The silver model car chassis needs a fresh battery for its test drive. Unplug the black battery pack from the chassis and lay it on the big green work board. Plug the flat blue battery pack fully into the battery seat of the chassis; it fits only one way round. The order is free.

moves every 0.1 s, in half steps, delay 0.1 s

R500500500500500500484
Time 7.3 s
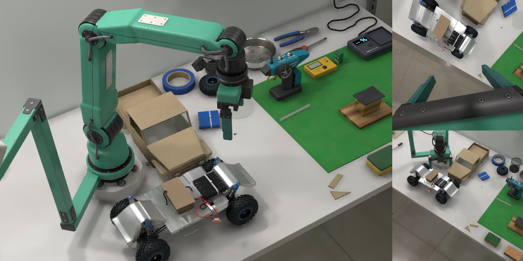C545 R505769530500600500527500596110

R494516502500494500500
R486544505500486500500
R475576510500472500500
R468606514500458500500
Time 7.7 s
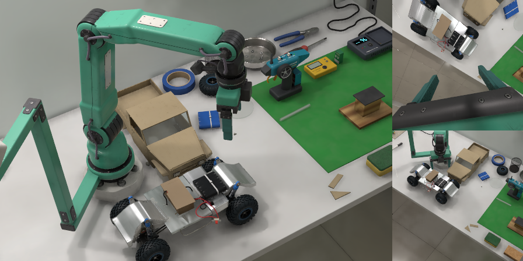C545 R504773530500600500523500597094

R462622515500444500500
R459632518500434500500
R457634519500430500500
R457636519500428500500
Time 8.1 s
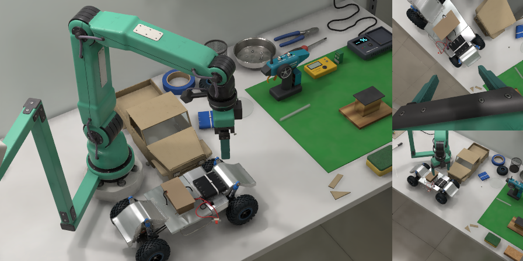C545 R497795533500600500487500599094

R459634518500434500500
R460632517500442500500
R465620513500458500500
R473602510
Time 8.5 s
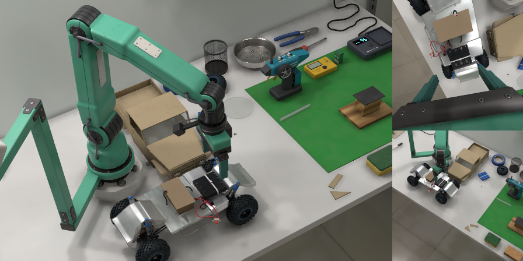C545 R491816536500600500455500589094

R480570507
R491540504
hold
hold
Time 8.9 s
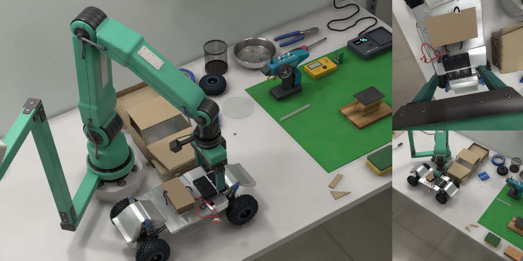C545 R489825536500600500451500587094

R500500500
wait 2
R488512494
R479524488500498500500
R476534488
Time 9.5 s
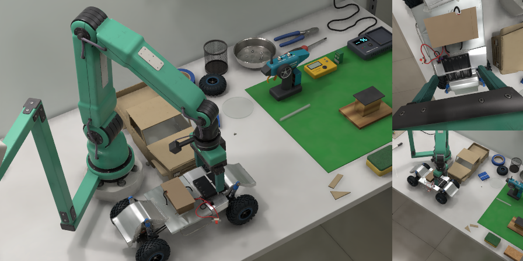C545 R488826536500600500451500587094

R480538490
R488538494
R493536498
R497526500
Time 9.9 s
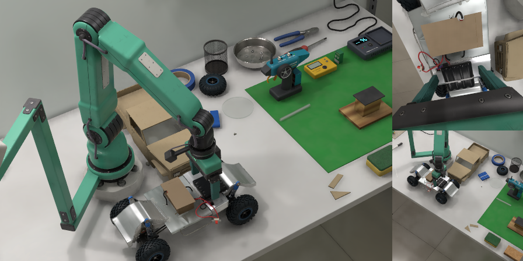C545 R485832534500600500451500587094

hold
hold
R500502500500500500460
R500500500500500500460
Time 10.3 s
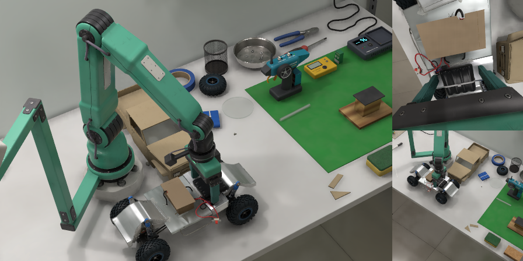C545 R485835534500600500451500587086

R500500500500500500460
R500500500500500500490
R500500500500500500490
R500500500500500500490
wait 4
R500498500
hold
R500496500
hold
R500494500
hold
hold
R502492499
hold
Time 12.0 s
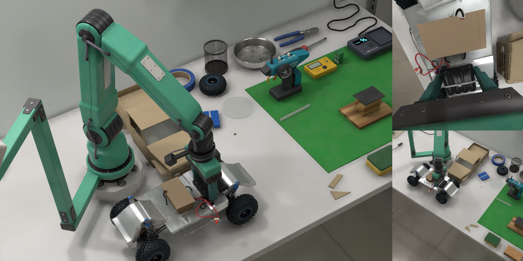C545 R485834534500600500451500587074

R502490499
hold
R500492500
hold
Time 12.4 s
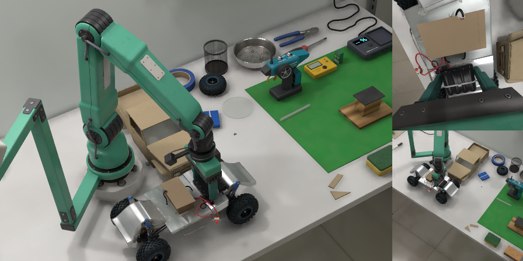C545 R485834534500600500451500587074

hold
R500494500500498500500
R500496500500496500500
R500496500500494500500
hold
R498498501500500500500
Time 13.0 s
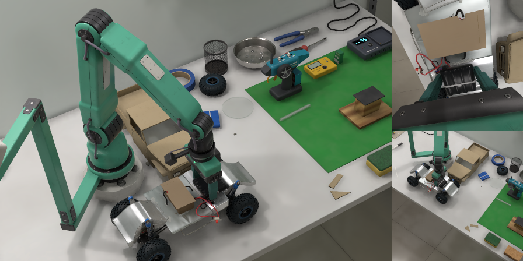C545 R485833534500600500449500586074

R498500501500506500500
R500500500501510502500
R500498500500510500500
hold
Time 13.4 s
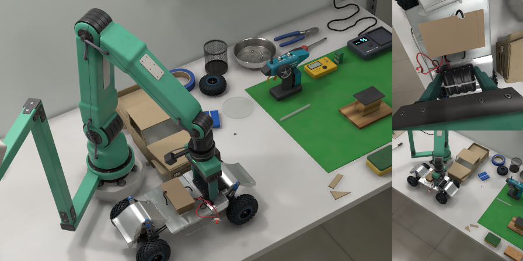C545 R485833534500600500451500587074

R500498500500500500500
R500500500
R500500500500494500500
hold
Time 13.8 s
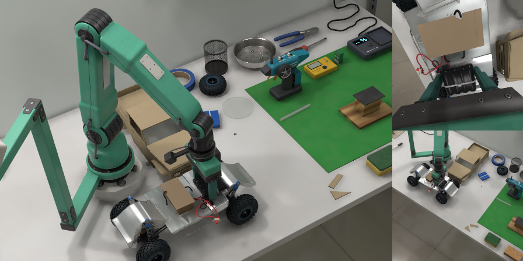C545 R485833534500600500452500588074

hold
hold
hold
R501470502
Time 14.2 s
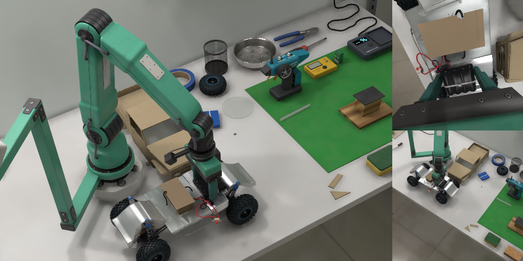C545 R485833534500600500451500587074

R505444504
R523428521
R543430543
R569452568
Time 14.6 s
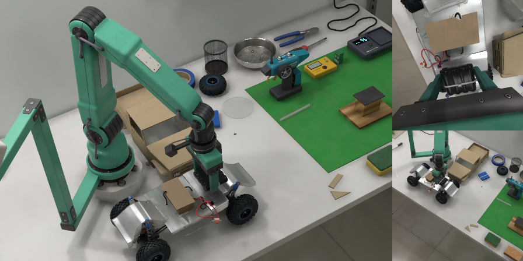C545 R488824537500600500451500587074

R588472587500502500500
R599490599
R603500603
R605506604500502500500
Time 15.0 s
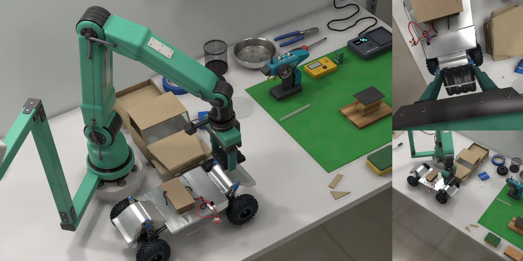C545 R502821551500600500451500587074

R605512604
R605518604500502500500
R604524605500502500500
R604532602
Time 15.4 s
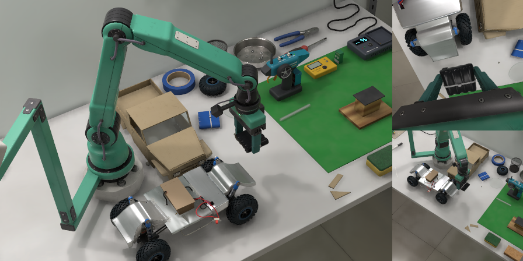C545 R519823568499600500452500588074

R603536601499502498500
R602542599500504497500
R600546600
R600550600
